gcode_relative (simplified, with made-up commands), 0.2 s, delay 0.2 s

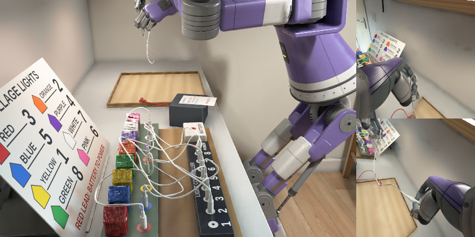R 529 -335 297, 0 0 -100, 82 57 0, 0, tips 19 36 106, 19 56 107, 6 45 63, -10 43 56. L 529 -15 297, 53 -47 -70, -62 -78 6, 0, tips 14 -36 106, 19 -56 110, 6 -45 63, -10 -42 56. Base. Camera 463 1133 465, -4 -92 -40, -100 5 -1

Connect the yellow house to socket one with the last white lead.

M100 (base) 0.0 18.4 0.0
